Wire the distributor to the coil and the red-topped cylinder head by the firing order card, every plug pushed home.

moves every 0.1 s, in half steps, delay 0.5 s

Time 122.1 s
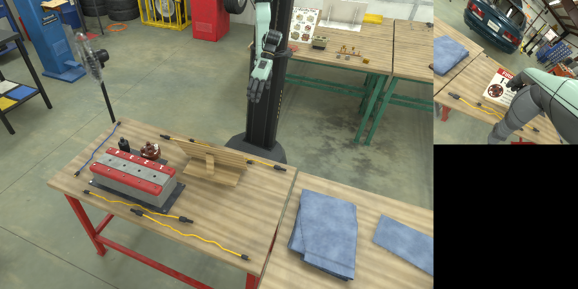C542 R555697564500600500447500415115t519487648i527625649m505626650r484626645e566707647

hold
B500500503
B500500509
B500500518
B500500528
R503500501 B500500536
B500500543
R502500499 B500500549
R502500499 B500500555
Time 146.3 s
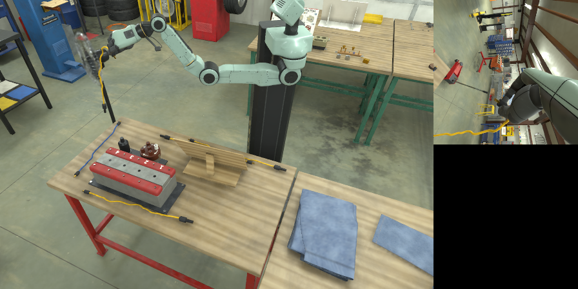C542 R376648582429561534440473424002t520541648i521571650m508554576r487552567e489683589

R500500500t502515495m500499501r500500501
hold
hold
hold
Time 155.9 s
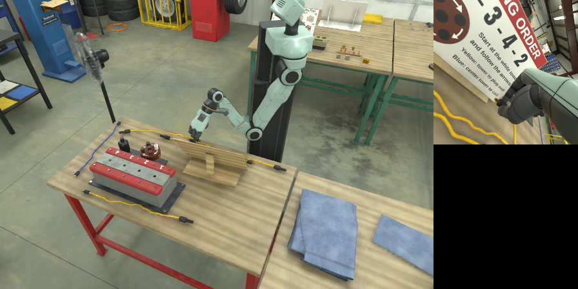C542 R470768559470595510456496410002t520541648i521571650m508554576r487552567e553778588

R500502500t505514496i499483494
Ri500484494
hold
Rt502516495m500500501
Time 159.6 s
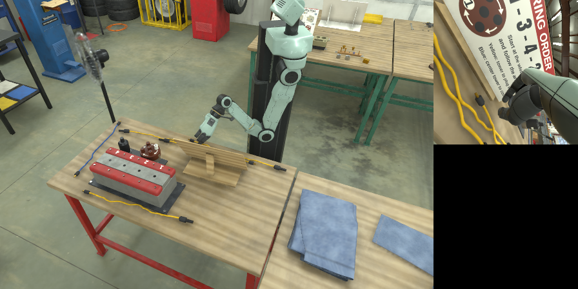C542 R473771562443582508476492403007t519537648i521574650m508553586r487549576e570783591

R488488504503498510500
hold
R500500500
hold
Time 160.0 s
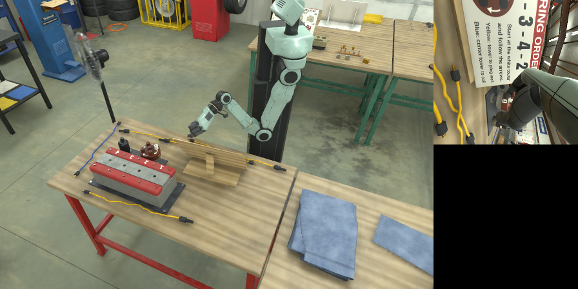C542 R460758565420559507488496401022t520528648i520585650m508553589r487548579e567782591

R500500500
R500494500
R500482500e500482500
R500468500e504466499
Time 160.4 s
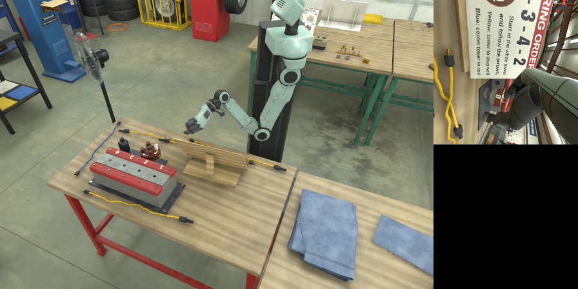C542 R457754566415552507491498400023t520527648i520585650m508553589r487548579e565782592

R502458501e502458501
R502450501e494458500
R500450500e494458500
R500454500e496458501
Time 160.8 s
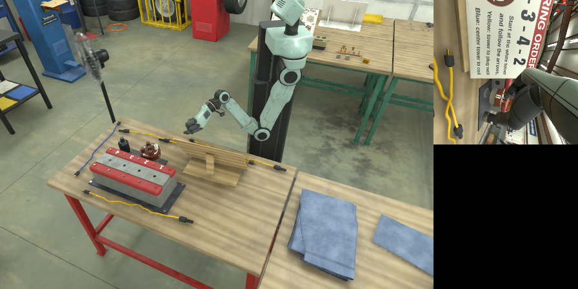C542 R456753566415552507490498400023t520527648i520585650m508553589r487548579e565782592

R501458498e500460500
R501460498e502460501
R500462500e502460501
R500460500e502460501
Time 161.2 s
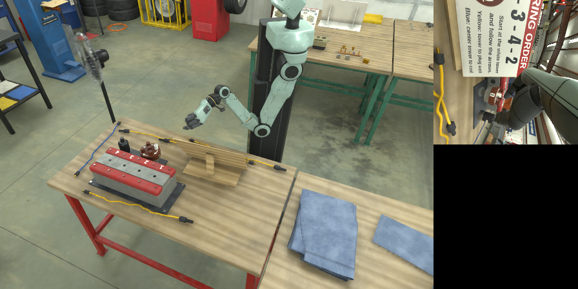C542 R457744566415552507490498400023t520527648i520585650m508553589r487548579e564773592

R500458500e500460500
R500460500e502460501
R500462500e502460501
R500460500e502460501
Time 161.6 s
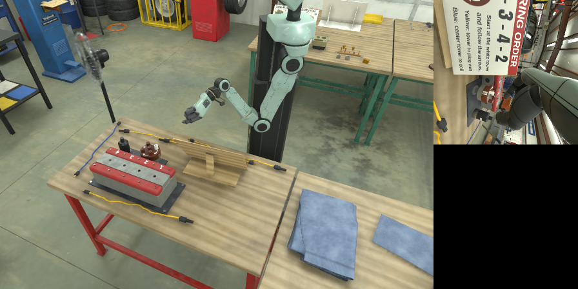C542 R457734566415552507490498400023t520527648i520585650m508553589r487548579e563764592

R500462500e504460499
R500470500e511462500
R502482501e511474500
hold
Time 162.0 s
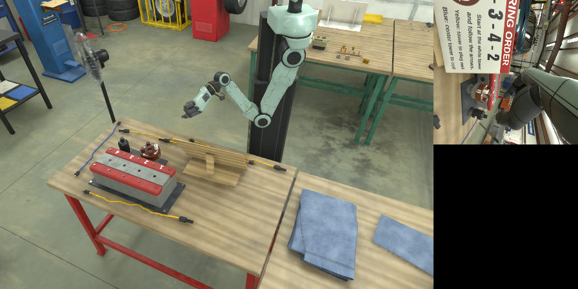C542 R456725566415552507490498400023t520527648i520585650m508553589r487548579e563755592

hold
hold
B500500503
B500500508
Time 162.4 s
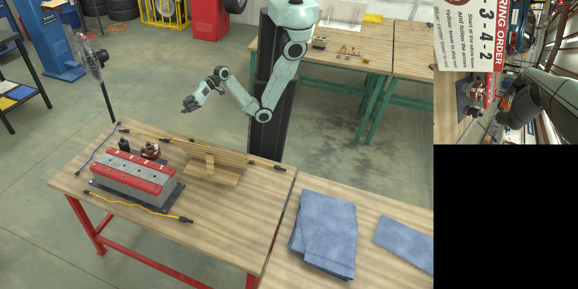C542 R456717566415552507490498400023t520527648i520585650m508553589r487548579e564746592

B500500515
B500500521
R501500498 B500500527
B500500533
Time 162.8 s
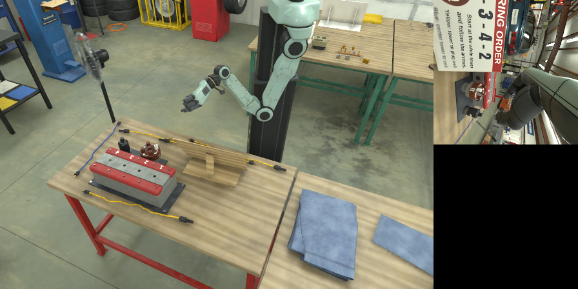C542 R457717566415552507490498400023t520527648i520585650m508553589r487548579e565745592

B500500539
B500500544
B500500549
B500500553
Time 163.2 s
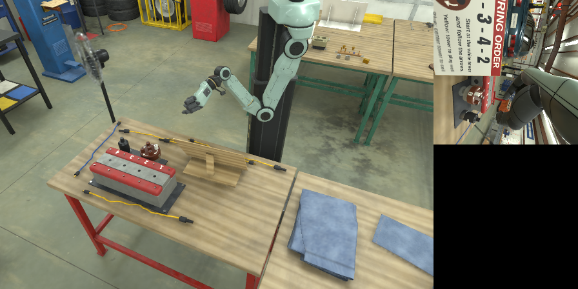C542 R459717561415552504495498400023t520527648i520585650m508553589r487548579e566745591

R501500498 B500500557
B500500560
B500500563
R500498500 B500500565
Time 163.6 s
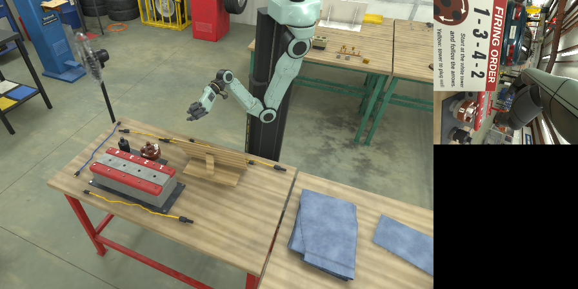C542 R465717546415552494506498400023t520527648i520585650m508553589r487548579e569745588

B500500567
B500500568
B500500568
B500500567
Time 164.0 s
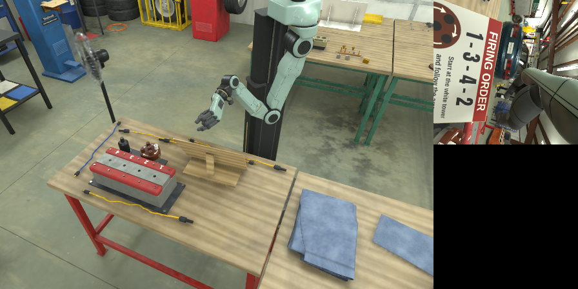C542 R479717525418552479524498403023t520527648i520585650m508553589r487548579e573745585

B500500566
B500500564
B500500561
B500500559
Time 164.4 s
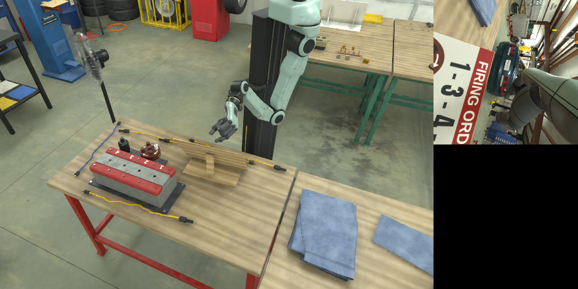C542 R499717504424552462543498410023t520527648i520585650m508553589r487548579e578745582

B500500555
B500500551
B500500546
B500500542
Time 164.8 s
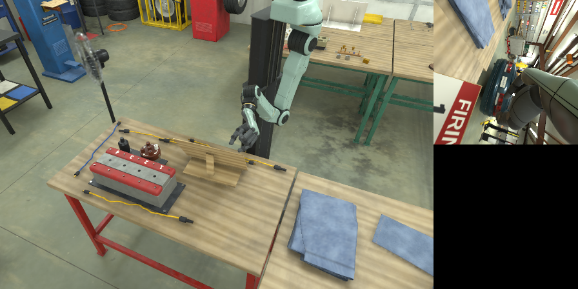C542 R523717488433552448561498420023t520527648i520585650m508553589r487548579e585745581

B500500537
R498500500 B500500530
B500500524
B500500518
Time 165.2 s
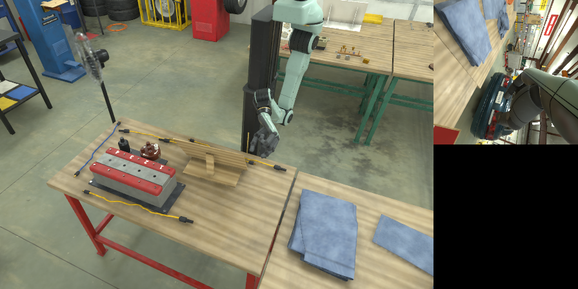C542 R545717479443552437573498432023t520527648i520585650m508553589r487548579e590745581

R498500500 B500500512
B500500505
B496500501
B489500500
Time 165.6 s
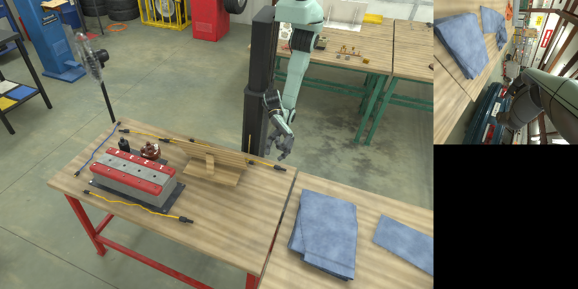C542 R560717474450552431581498441023t520527648i520585650m508553589r487548579e593745581

B479500500
B470500500
B462500501
B455500501
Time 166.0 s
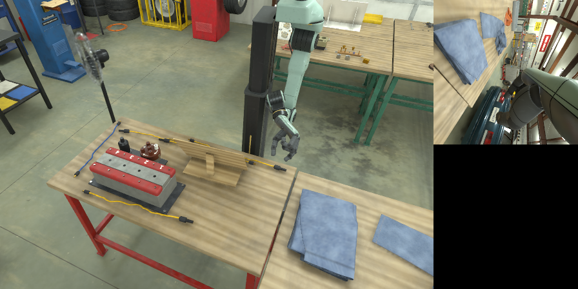C542 R565717473453552429583498444023t520527648i520585650m508553589r487548579e594745581

B449500501
B445500502
B442500502
B441500502
